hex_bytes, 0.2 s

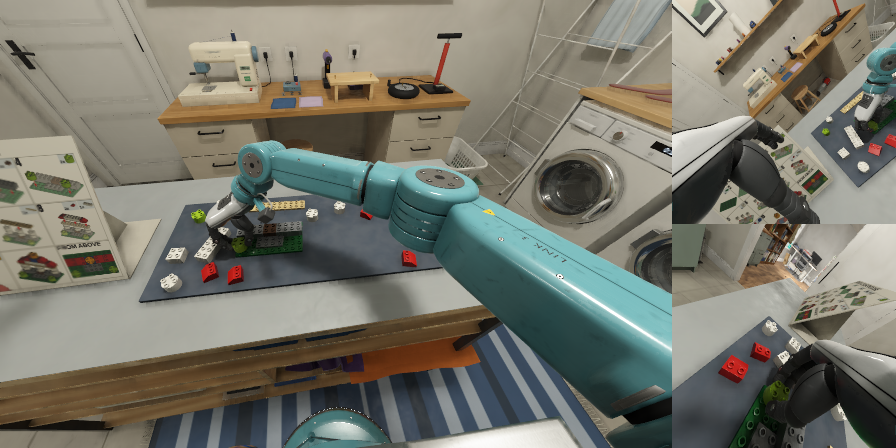R -227 409 322, 0 100 -1, -100 0 -9, 23, tips 15 27 124, 25 64 126, 6 65 125. L -439 83 167, 0 100 0, 12 0 -99, 96, tips 15 12 123, 21 -106 124, 4 -106 125. Base. Head -7 47. Camera 1317, 0 73 68, 100 0 0

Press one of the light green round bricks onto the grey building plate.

80380980F800800800E9A800800800800800800800800800800800800800800800000800800800800800800800800800800800800800800
